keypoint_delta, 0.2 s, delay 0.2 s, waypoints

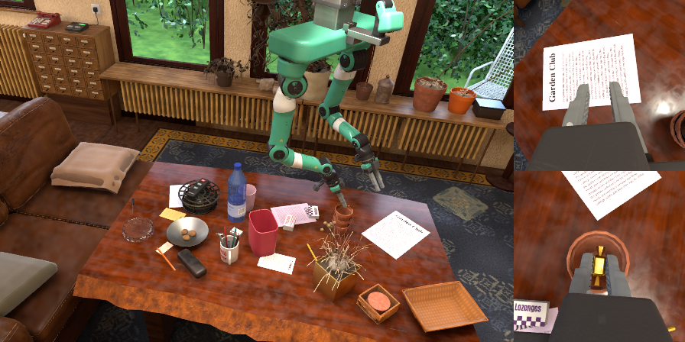R 471 1216 1433, 51 86 -1, -2 0 -100, 14. L 639 1151 1483, 47 80 -38, -76 14 -63, 22. Base. Camera 1417, 3 59 81, 100 -5 0

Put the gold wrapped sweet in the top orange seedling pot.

R500510500500500495500500505 L500498500498502501498502501 B500500500
